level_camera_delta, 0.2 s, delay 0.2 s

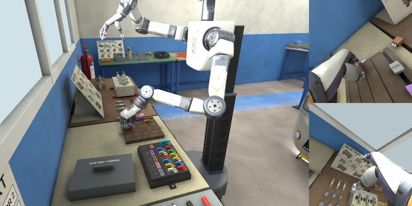R -241 91 1171, 0 100 0, -98 0 -19, 96, tips 15 -12 123, 21 106 124, 4 106 125, -13 107 122, -28 104 102. L -143 516 881, -5 100 -1, 95 5 30, 8, tips 15 -30 124, 15 -64 125, 7 -43 74, -10 -40 66, -21 -39 60. Base. Camera 1352, 0 39 92, 100 0 0

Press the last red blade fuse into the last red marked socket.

Rt500500500 L500500500500500500492t500493498i500507498m500500499r500500499l501500499 B500500500
